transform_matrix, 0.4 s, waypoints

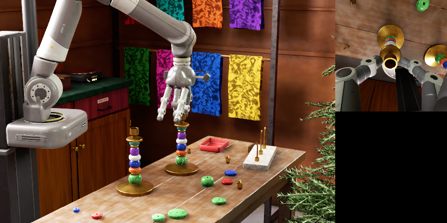R 536 109 214, 0 0 -100, -16 -99 0, 35, tips 0 -30 176, 30 124 157, 0 28 178, -30 124 157. Camera 934 -1740 669, -23 95 -23, 97 24 0
matrix: 0.988 -0.155 -0.002 0.536 -0.155 -0.988 -0.001 0.109 -0.001 0.002 -1.000 0.214; gripper: 0.035; thumb: 0.000 -0.030 0.176; index: 0.030 0.124 0.157; middle: 0.000 0.028 0.178; ring: -0.030 0.124 0.157

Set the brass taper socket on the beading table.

matrix: 0.583 -0.813 -0.002 0.536 -0.813 -0.583 0.001 0.109 -0.002 0.001 -1.000 0.214; thumb: 0.000 -0.030 0.175; index: 0.030 0.124 0.158; ring: -0.030 0.125 0.157
